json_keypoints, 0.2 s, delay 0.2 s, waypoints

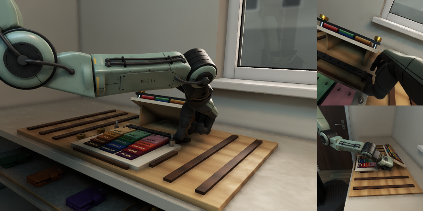R 565 -381 36, 10 30 -95, 95 -31 0, 14, tips 22 33 129, 23 80 130, 8 52 90, -14 48 80. Camera -167 -533 277, 93 31 -20, 32 -95 3
{"arm": {"points": [552.4, -416.9, 150.2, 548.5, -375.9, 36.3, 580.6, -386.3, 36.4], "thumb": [22.1, 33.2, 128.5], "index": [23.3, 79.8, 130.2], "middle": [8.0, 52.2, 89.7], "ring": [-13.5, 48.3, 80.1]}}

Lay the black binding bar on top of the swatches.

{"arm": {"points": [552.4, -416.7, 140.3, 548.6, -375.9, 26.2, 580.6, -386.3, 26.4], "thumb": [22.0, 32.9, 128.5], "index": [23.3, 79.9, 130.1], "middle": [8.0, 52.4, 89.7], "ring": [-12.7, 48.3, 80.0]}}
